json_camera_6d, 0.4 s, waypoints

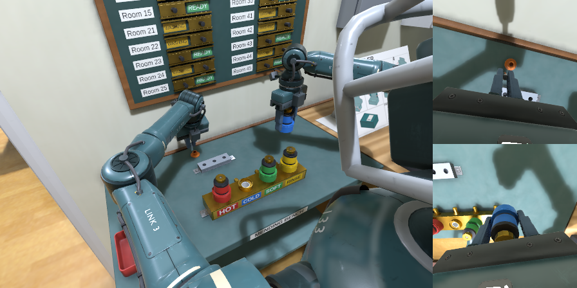R 224 -67 737, 6 81 58, 80 -38 46, 53. L -93 -1 814, -10 56 82, 89 -31 32, 10. Base. Camera 552, -7 -80 -59
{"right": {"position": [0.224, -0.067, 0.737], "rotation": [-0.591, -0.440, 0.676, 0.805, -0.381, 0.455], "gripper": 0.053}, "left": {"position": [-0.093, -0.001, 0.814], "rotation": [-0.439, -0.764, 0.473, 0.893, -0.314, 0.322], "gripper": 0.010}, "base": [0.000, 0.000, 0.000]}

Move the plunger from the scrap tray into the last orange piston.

{"right": {"position": [0.224, -0.068, 0.736], "rotation": [-0.591, -0.440, 0.676, 0.805, -0.380, 0.456], "gripper": 0.045}, "left": {"position": [-0.089, -0.010, 0.844], "rotation": [-0.438, -0.769, 0.466, 0.893, -0.314, 0.322], "gripper": 0.000}, "base": [0.000, 0.000, 0.000]}
